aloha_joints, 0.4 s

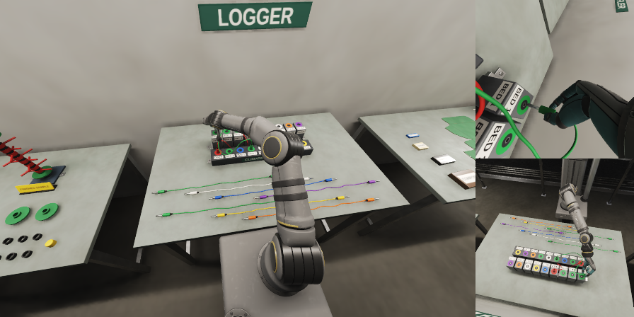R joints 9 53 41 71 -78 20 -7, 706 162 1009, 61 -36 -71, 51 86 0, 2, tips 12 30 104, 13 52 105, 6 38 53. Torso joints 578. Base. Camera 16 147 1546, 63 -10 -77, -16 -99 0
[0.159, 0.919, 0.719, 1.233, -1.363, 0.343, -0.127, 0.03, 0.012, 0.030, 0.104, 0.013, 0.052, 0.105, 0.006, 0.038, 0.053, 0.578, 0.000, 0.000, 0.000]

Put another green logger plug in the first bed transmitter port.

[0.158, 0.908, 0.695, 1.258, -1.387, 0.321, -0.085, 0.00, 0.014, 0.038, 0.102, 0.014, 0.044, 0.103, 0.006, 0.038, 0.053, 0.578, 0.000, 0.000, 0.000]
